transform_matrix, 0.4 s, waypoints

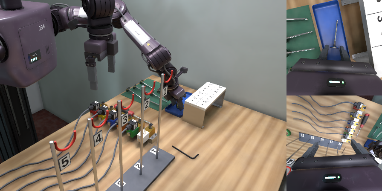R 487 -158 302, 0 0 -100, 0 100 0, 110. L 670 191 25, 24 32 -92, 79 -61 -1, 38. Base. Camera 796 -762 640, -25 82 -51, 95 30 2
right matrix: -1.000 0.000 -0.002 0.487 0.000 1.000 0.000 -0.158 0.002 0.000 -1.000 0.302; gripper: 0.110
left matrix: 0.561 0.793 0.237 0.670 0.727 -0.610 0.316 0.191 0.396 -0.005 -0.918 0.025; gripper: 0.038
base: 0.000 0.000 0.000

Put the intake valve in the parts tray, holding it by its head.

right matrix: -1.000 0.000 -0.001 0.487 0.000 1.000 0.000 -0.158 0.001 0.000 -1.000 0.302
left matrix: 0.561 0.793 0.238 0.669 0.727 -0.610 0.317 0.191 0.396 -0.004 -0.918 0.047
